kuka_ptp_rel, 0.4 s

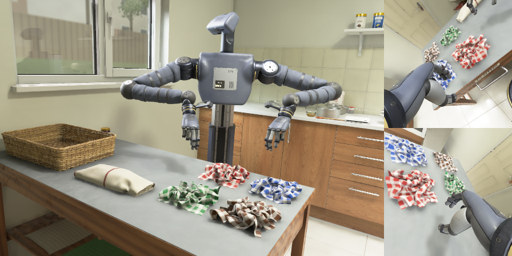R joints 59 51 -85 131 28 -74 70, 430 -124 125, 0 0 -100, 96 27 0, 54, tips 15 12 125, 24 81 126, 6 81 125, -10 40 66, -21 39 60. L joints 30 75 -53 133 50 -49 25, 403 228 135, 0 0 -100, -81 58 0, 46, tips 15 -17 125, 24 -76 125, 6 -81 125, -10 -40 66, -21 -39 60. Torso joints 753. Base. Camera 1678 -6 463, -97 -10 -21, -11 99 4

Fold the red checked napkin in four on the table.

R: PTP_REL {A1 -2.20, A2 -3.28, A3 -1.41, A4 0.49, A5 -3.81, A6 -2.02, A7 1.59}
R: GRIP(25.6)
R: SET_thumb({thumb_x -0.1, thumb_y 11.7, thumb_z 0.0})
R: SET_index({index_x 0.0, index_y -10.2, index_z 0.1})
R: SET_middle({middle_x 0.0, middle_y -8.6, middle_z 0.1})
L: PTP_REL {A1 1.79, A2 -3.86, A3 -1.75, A4 -3.62, A5 4.45, A6 0.50, A7 -10.08}
L: GRIP(24.9)
L: SET_thumb({thumb_x -0.1, thumb_y -4.4, thumb_z 0.1})
L: SET_index({index_x 0.1, index_y 6.4, index_z 0.1})
L: SET_middle({middle_x 0.0, middle_y 8.6, middle_z 0.1})
